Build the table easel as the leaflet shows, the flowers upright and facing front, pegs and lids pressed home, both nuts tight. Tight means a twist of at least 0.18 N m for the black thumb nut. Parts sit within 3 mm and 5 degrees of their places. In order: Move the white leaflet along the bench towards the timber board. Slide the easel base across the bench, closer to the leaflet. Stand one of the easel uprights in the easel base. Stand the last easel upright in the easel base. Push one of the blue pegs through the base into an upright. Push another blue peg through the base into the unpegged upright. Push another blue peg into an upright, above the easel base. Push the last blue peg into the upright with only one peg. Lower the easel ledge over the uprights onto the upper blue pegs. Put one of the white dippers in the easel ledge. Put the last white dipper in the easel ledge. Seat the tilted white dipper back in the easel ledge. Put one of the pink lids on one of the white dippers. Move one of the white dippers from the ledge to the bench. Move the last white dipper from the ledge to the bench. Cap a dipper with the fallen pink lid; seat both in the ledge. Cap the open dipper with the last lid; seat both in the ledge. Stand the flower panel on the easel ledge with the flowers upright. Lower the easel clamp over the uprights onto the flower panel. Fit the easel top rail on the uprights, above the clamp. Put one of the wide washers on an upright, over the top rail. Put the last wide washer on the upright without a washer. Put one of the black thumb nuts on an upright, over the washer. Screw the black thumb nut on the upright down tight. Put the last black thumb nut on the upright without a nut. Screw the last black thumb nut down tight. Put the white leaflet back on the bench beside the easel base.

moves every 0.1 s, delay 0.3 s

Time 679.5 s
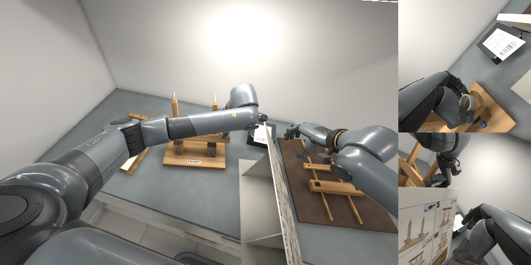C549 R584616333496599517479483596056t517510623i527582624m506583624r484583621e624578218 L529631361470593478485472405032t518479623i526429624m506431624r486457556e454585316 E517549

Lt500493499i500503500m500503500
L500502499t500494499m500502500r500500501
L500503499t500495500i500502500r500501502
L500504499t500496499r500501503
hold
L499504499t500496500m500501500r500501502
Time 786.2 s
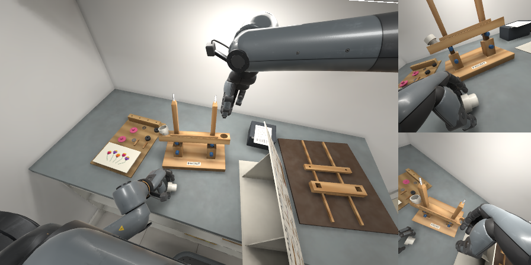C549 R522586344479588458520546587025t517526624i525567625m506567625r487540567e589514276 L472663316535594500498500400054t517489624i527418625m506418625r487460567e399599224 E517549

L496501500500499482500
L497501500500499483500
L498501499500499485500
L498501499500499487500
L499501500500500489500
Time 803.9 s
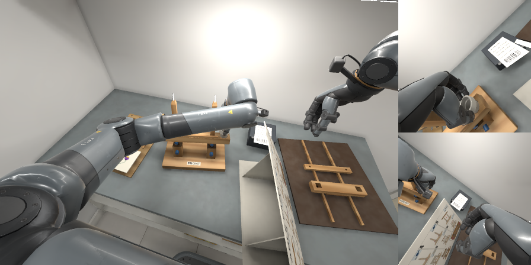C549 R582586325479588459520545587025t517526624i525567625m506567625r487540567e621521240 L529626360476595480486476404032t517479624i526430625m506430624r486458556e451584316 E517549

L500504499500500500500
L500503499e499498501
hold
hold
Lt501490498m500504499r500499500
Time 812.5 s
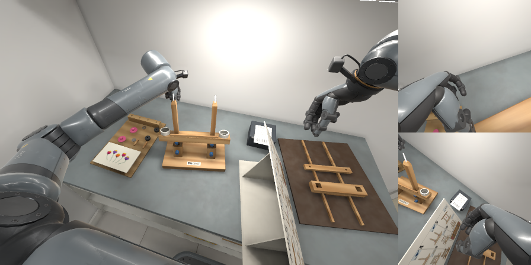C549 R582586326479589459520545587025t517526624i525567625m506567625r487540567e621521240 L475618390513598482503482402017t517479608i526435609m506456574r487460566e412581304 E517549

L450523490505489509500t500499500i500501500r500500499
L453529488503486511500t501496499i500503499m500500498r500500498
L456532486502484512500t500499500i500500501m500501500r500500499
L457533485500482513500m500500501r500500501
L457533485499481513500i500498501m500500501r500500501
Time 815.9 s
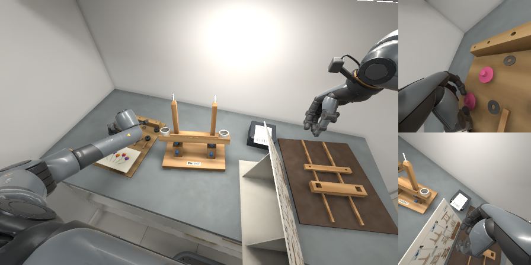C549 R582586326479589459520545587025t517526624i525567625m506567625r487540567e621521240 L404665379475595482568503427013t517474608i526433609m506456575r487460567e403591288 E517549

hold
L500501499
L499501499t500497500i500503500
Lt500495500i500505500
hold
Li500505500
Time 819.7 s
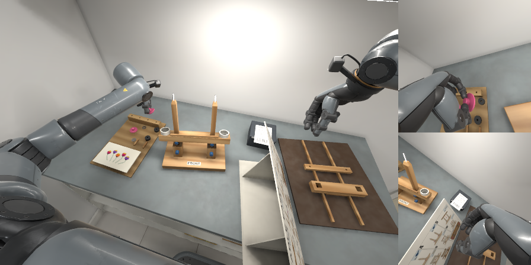C549 R582586326479589459520545587025t517526624i525567625m506567625r487540567e621521240 L449625389508598481522479405002t517468608i525443609m506456568r487459560e403580296 E517549

L558490500497508504500
L559492499497507505500
L560494498498507505500m500500501
L560497496498507506500
L559499493499507507500
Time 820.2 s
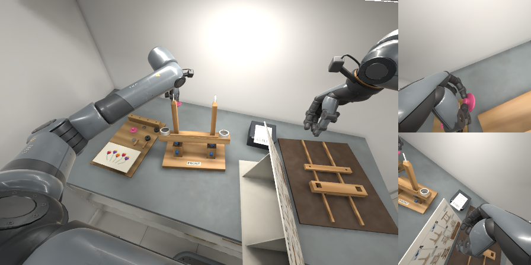C549 R582586326479589459520545587025t517526624i525567625m506567625r487540567e621521240 L480617389501596473506473404002t517468608i525443609m506456568r487459560e421579311 E517549

L558501490500507507500e547490510
L554505483501508507500
L547508475503508507500t501497499
L534511465504508507500t501498499
L521513459505508506500
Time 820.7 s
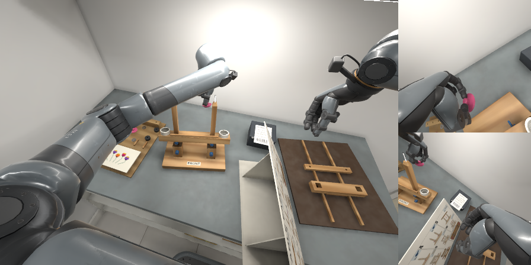C549 R582586326479589459520545587025t517526624i525567625m506567625r487540567e621521240 L512616385485595471497470405002t517468608i525443609m506456569r487459560e448575319 E517549

L507514461506507504500t501497499
L499513468505505502500m500500499
L496510480t501496499i500503499m500500498r500499499
L498506491500501500500t501497499e494502499
L500503497t501498499i500502499
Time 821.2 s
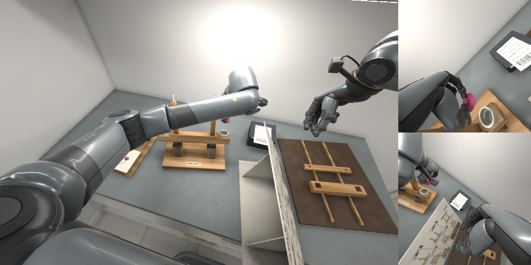C549 R582586326479589459520545587025t517526624i525567625m506567625r487540567e621521240 L528622368470594483485478404002t517468607i525443609m506456569r487459560e454581318 E517549

hold
Lm500500501r500501501
hold
hold
hold
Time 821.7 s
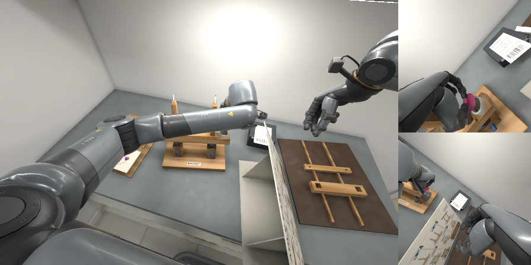C549 R582586326479589459520545587025t517526624i525567625m506567625r487540567e621521240 L527625362469594485483479404002t517468607i525443609m506456567r487458559e451583316 E517549

L499501499500499498500
L498503497500498495500
L498506497500499494500
L498507497500499495500
L499504498500499497500
L500502499
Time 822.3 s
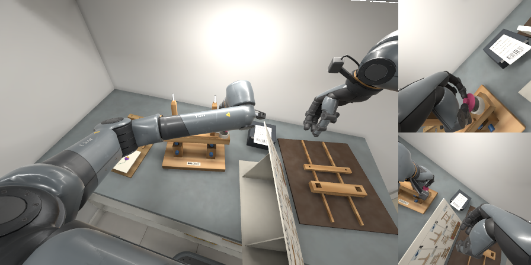C549 R582586326479589459520545587025t517526624i525567625m506567625r487540567e621521240 L526626361474595485484480403002t517468607i525443609m506456568r487459560e449584316 E517549

hold
hold
hold
L499500500
hold
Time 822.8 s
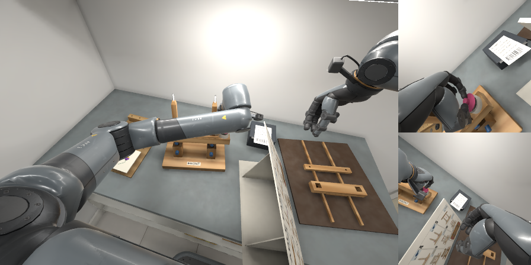C549 R582586326479589459520545587025t517526624i525567625m506567625r487540567e621521240 L526628360478596484484480403002t517468607i525443609m506456568r487459560e447586315 E517549

hold
L499500500
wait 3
L500500500500500499500m500500501
L500500500499500498500i500503498
L500501500498499498500m500500499
L500502500498499498500i500502499m500500499
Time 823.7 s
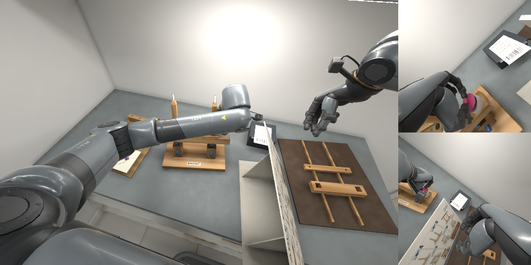C549 R582586326479589459520545587025t517526624i525567625m506567625r487540567e621521240 L526628361478596484484480403002t517468607i525443609m506456568r487459560e446586314 E517549

L500503499
L500504499t501497499i500503499r500499499
L500504499t500497499
Lt500498500i500502499
Lr500500501
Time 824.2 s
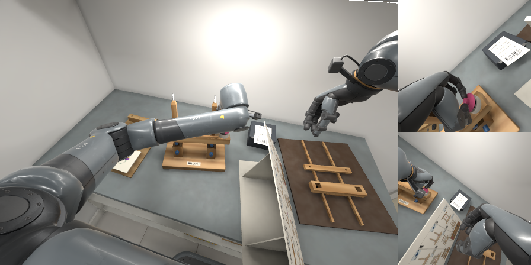C549 R582586326479589459520545587025t517526624i525567625m506567625r487540567e621521240 L526629360481596482484479404002t517468607i525443609m506456567r487459560e446587314 E517549

Lm500500501
hold
hold
hold
Lt501499499i500501499
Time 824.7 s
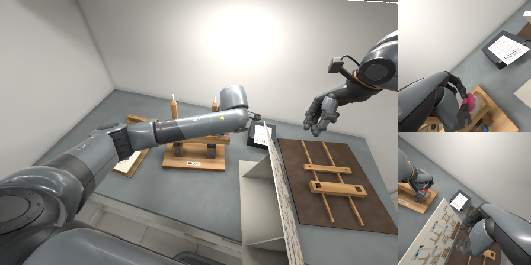C549 R582586326479589459520545587025t517526624i525567625m506567625r487540567e621521240 L526630360481596482484479404002t517468608i525443609m506456568r487458560e446587314 E517549

Lt500500499i500501500
Lt500501500i500499500
Lt500502500i500498500
Lt500503500i500497500
Lt500503500i500497500
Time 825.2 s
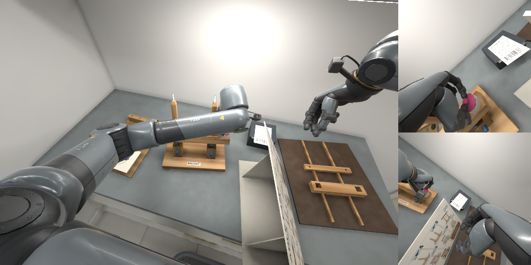C549 R582586326479589459520545587025t517526624i525567625m506567625r487540567e621521240 L526630360481596482484479404003t517469608i525443609m506456568r487458561e446587314 E517549

Lt500504500i501493500m500500502r500501502
Lt500502500m500500504r500501504
Lm500500505r500501505
Lm500500504
hold
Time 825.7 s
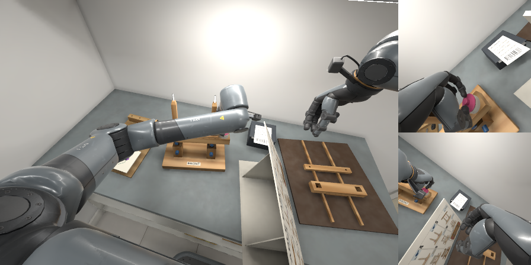C549 R582586326479589459520545587025t517526624i525567625m506567625r487540567e621521240 L526630360481596482484479404010t517473608i525437609m506456569r487459562e446587314 E517549

Lr500500501
Lm500500501r500500501
Lr500500502
hold
hold
L500499500
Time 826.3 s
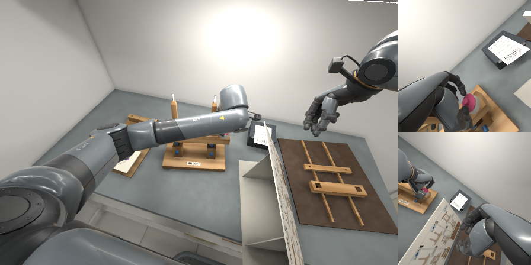C549 R582586326479589459520545587025t517526624i525567625m506567625r487540567e621521240 L526630360481596482484479404012t517474608i526434609m506456574r487460566e446587314 E517549

L500496500r500501500
L501490501
L503485503r500500499
L504482503
L504481503
L503484503
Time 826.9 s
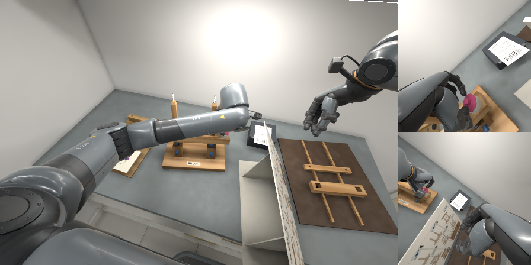C549 R582586326479589459520545587025t517526624i525567625m506567625r487540567e621521240 L527628360481596482484479404012t517474608i526434609m506456575r487460568e446586314 E517549

L502489502
hold
L500499500
hold
hold
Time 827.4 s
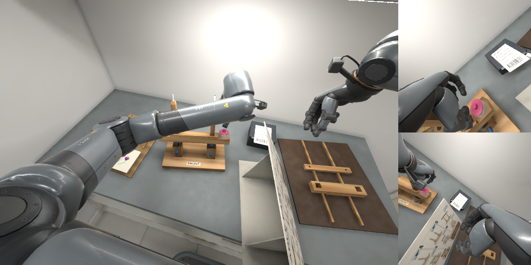C549 R582586326479589459520545587025t517526624i525567625m506567625r487540567e621521240 L528619362481596482484479404012t517474608i526434609m506456575r487460567e449583316 E517549

hold
hold
hold
Lt500501501i500498502m500500501
Lt500507508i501490510m500499511
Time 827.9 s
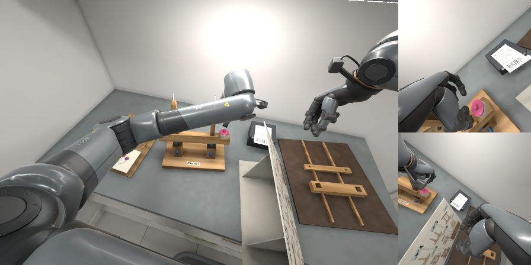C549 R582586326479589459520545587025t517526624i525567625m506567625r487540567e621521240 L528619362481596482484479404012t517474608i526434609m506456575r487460567e449583316 E517549

Lt500520515i502476516m500486533
Lt500530514i503468512m500456546
Lt500531506i502474504m500442536
Lm500453516
Lt501510498i501493499m500474502
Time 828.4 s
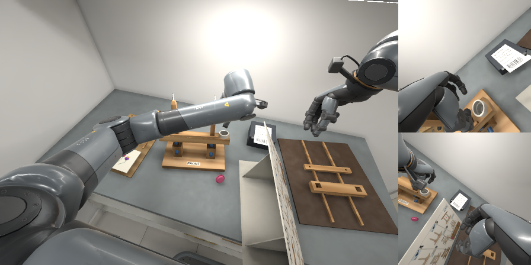C549 R582586326479589459520545587025t517526624i525567625m506567625r487540567e621521240 L528619362481596482484479404026t517481616i526422620m506455589r487460567e449583316 E517549

Lm500491499
hold
hold
hold
hold
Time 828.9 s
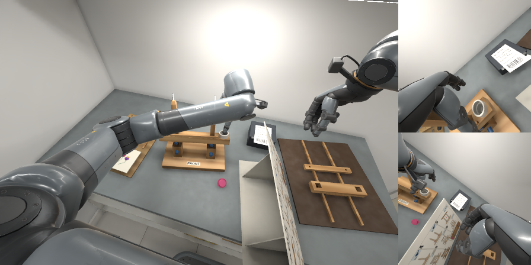C549 R582586326479589459520545587025t517526624i525567625m506567625r487540567e621521240 L528619362481596482484479404096t517512622i529394624m506394625r487460567e449583316 E517549

hold
Rt499499500i500502500m500500499
Rt499491502i501511502m500492494
Rt499477502i502525502m500481478
Rt500467499i503532499m500480464
Rt501470496i503526496m500488462
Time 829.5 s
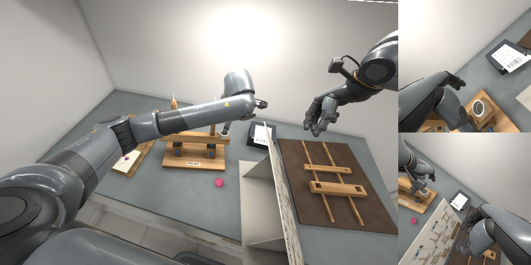C549 R582586326479589459520545587026t517526624i525569625m506567624r487540567e621521240 L528619362481596482484479404096t517513622i529395624m506393625r487460567e449583316 E517549

Rm500495474
Rm500499489
Rm500499495
hold
hold
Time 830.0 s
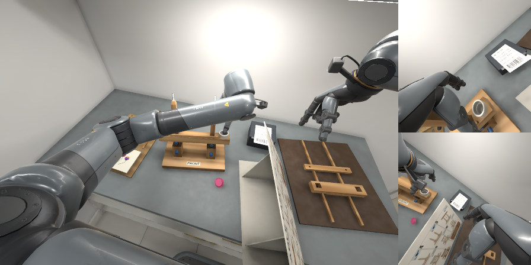C549 R582586326479589459520545587069t517489622i529602625m506545578r487540567e621521240 L528619362481596482484479404096t517513622i529395624m506393625r487460567e449583316 E517549

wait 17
Ri500502499
hold
hold
hold
hold
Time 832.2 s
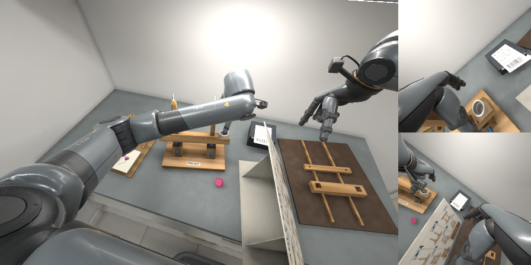C549 R582586326479589459520545587070t517487622i529602625m506544575r487540567e621521240 L528619362481596482484479404096t517513622i529395624m506393625r487460567e449583316 E517549

hold
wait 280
L500501500t500496501i500504501m500504500
L501502499500500501500t499490502i499510501m500510500
L502504498499501503500t499489501i499510500m500512500
L502505498499501504500t500487501i499508499m500512500
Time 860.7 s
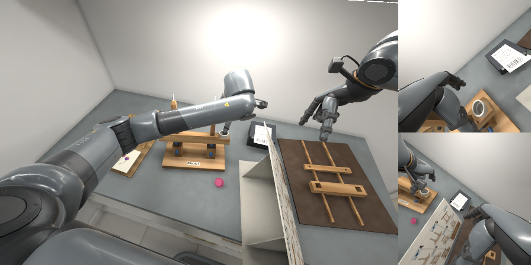C549 R582586326479589459520545587071t517487622i529603624m506544575r487540567e621521240 L528619362481596482484479404096t517513622i529396624m506393625r487460567e449583316 E517549

L503506498499501504500t500488500i499508499m500512500
L504507497499501504500t500489500i499509500m500511500
L503508497499501505500t500496500i500502500m500502500r500500499
L502508497499501505500t500499500i500501500m500501500r500500499
L502508497499501504500t500499500i500501500m500501500r500501500
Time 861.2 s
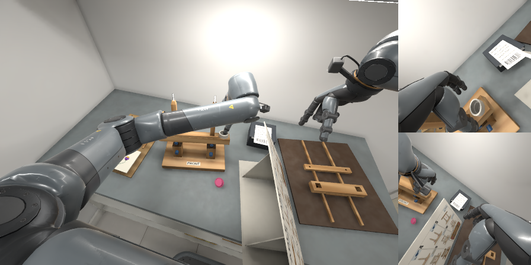C549 R582586326479589459520545587071t517487622i529603624m506544575r487540567e621521240 L529622361475595481484476404067t517495624i527411625m506411625r487460567e452583316 E517549

L501509497499500502500t500495500i500504500m500504500r500500499
L498509498499500501500t500498500m500503500r500500501e499501500
L497510497t500497500r500499500e497501500
L497509497t500501500r500500501
L497508498
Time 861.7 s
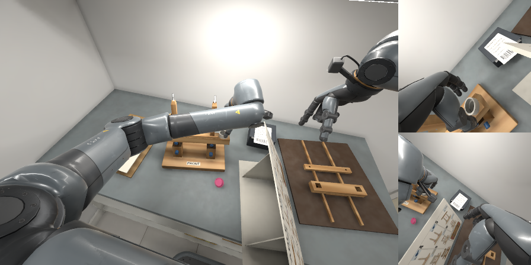C549 R582586326479589459520545587071t517487622i529603624m506544575r487540567e621521240 L530626359468592479485473405057t517490624i527416625m506416625r487460566e455583316 E517549

L498505499t500501500
L499503499
hold
hold
hold
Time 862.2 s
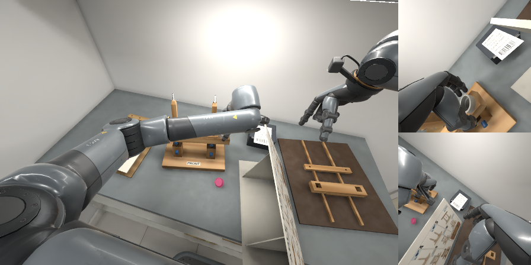C549 R582586326479589459520545587071t517487622i529603624m506544575r487540567e621521240 L529630358468592479484473405056t517490624i527417625m506417625r487460567e454584316 E517549

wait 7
Lt500496500i500505500m500505500
hold
Lt500496500i500505500m500505500
Lt500496500i500505500m500505500
Lt500496500i500505500m500505500
Lt500496500i499505500m500505500
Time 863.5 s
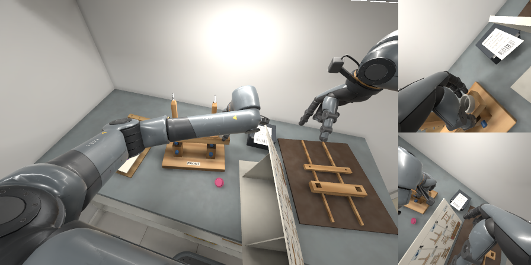C549 R582586326479589459520545587071t517487622i529603624m506544575r487540567e621521240 L529631358468592479484473405049t517487624i526421625m506421625r487460567e454584315 E517549

Lt500496500i499506500m500505500
Lt500495500i499506500m500505500
Lt500495500i499506500m500505500
L500500500t500499500i500502500m500501500
Lt500495499i500504499m500502499r500500499
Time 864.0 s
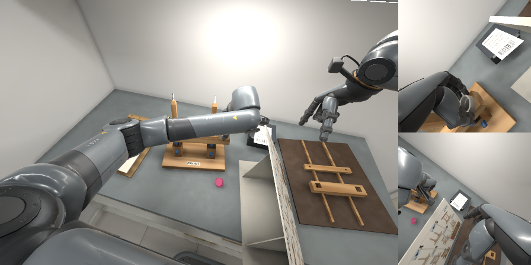C549 R582586326479589459520545587071t517487622i529603624m506544575r487540567e621521240 L529631358468592479484473405036t517481624i526428625m506428625r487460567e454584315 E517549

Lt501491498i500505498m500504498r500500497
Lt501488498i500506498m500505498
Lr500500497
Lt501488498i499507499m500505499r500500497
Lr500500497
Lr500500497
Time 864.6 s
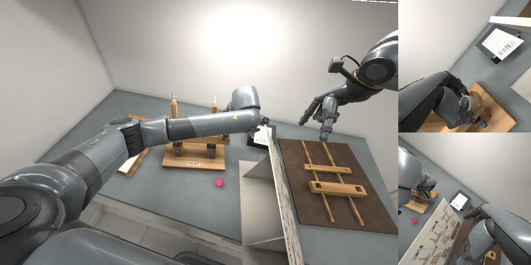C549 R582586326479589459520545587071t517487622i529603624m506544575r487540567e621521240 L529631358468592479484473405033t517480624i526430625m506430624r487460564e454584315 E517549

hold
Lt501489498r500499497
hold
hold
Lr500499498
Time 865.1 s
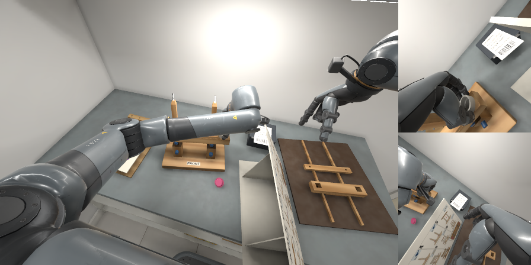C549 R582586326479589459520545587071t517487622i529603624m506544575r487540567e621521240 L529630358468592479484473405033t517480624i526430625m506430625r487460560e454584315 E517549

hold
L500498500
L500496500
L500491502
L501485503
L503479502498502497500
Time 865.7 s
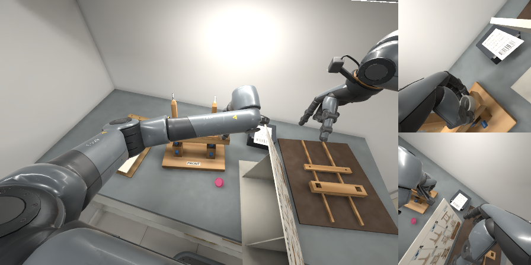C549 R582586326479589459520545587071t517487622i529603624m506544575r487540567e621521240 L529630358468592479484473405033t517480624i526430625m506430625r487458557e454584315 E517549

L506476499496504493500
L509474495494506488500
L512475491492508484500
L510476487492511481500
L508477483493512480500
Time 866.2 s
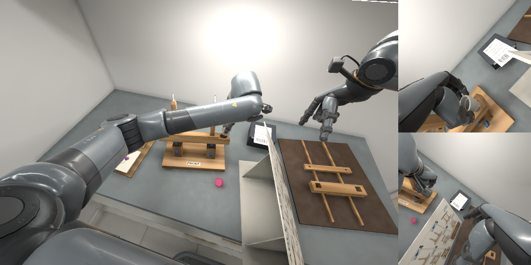C549 R582586326479589459520545587071t517487622i529603624m506544575r487540567e621521240 L531620359474594476478471407033t517480624i526430625m506430625r487458556e453582317 E517549

L501479479495513480500
L494482476497515480500e466513488
L485489474501516481500e459516481
L478497473505516483500
L471510475509515485500
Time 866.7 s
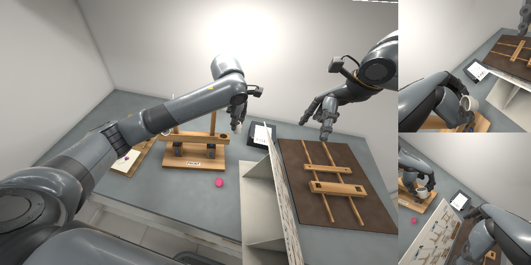C549 R582586326479589459520545587071t517487622i529603624m506544575r487540567e621521240 L535608349502595468448473419033t517480624i526430625m506430625r487458556e444586314 E517549

L467522477512513488500
L467535482514510493500
L468545488515506497500
L469551492515500501500
L471553493513495505500
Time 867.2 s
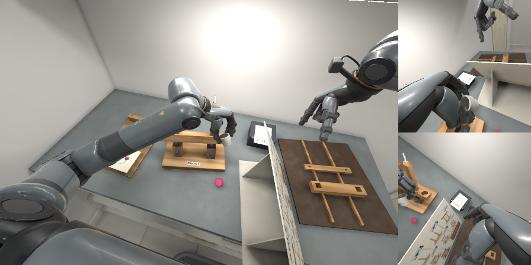C549 R582586326479589459520545587071t517487622i529603624m506544575r487540567e621521240 L522612337521596480424503435033t517480624i526430625m506430625r487458556e418596298 E517549

L472549492511491508500
L471545490509486511500
L469536488506482513500
L469528485503480514500
L469520482501479515500
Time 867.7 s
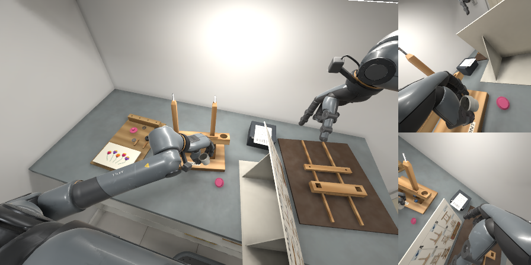C549 R582586326479589459520545587071t517487622i529603624m506544575r487540567e621521240 L505639333514599505428514433033t517480624i526430625m506430625r487458556e403602272 E517549

L468513480501478515500
L469509479500478514500
L470507479499479512500
L475506483499483510500
L481507487499487508500
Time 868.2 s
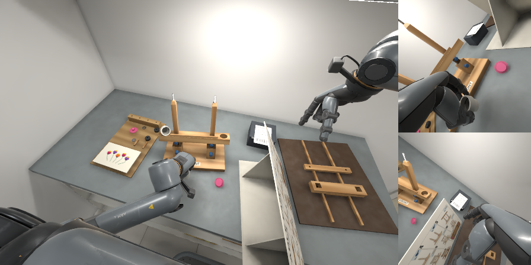C549 R582586326479589459520545587071t517487622i529603624m506544575r487540567e621521240 L487651324485598510456502410033t517480624i526430625m506430625r487458556e405609254 E517549

L489508493499492506500
L496506498
L499503500
L499501500500499500500
hold
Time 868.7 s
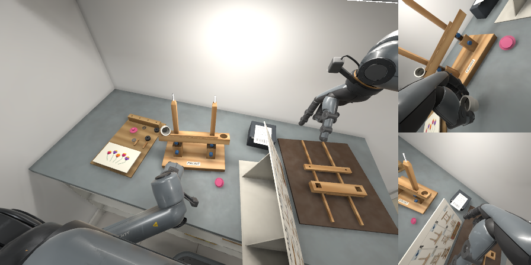C549 R582586326479589459520545587071t517487622i529603624m506544575r487540567e621521240 L476655317470595503479496402033t517480624i526430625m506430625r487458556e408611246 E517549

hold
L500500500
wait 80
Lm500506498r500499500
hold
hold
hold
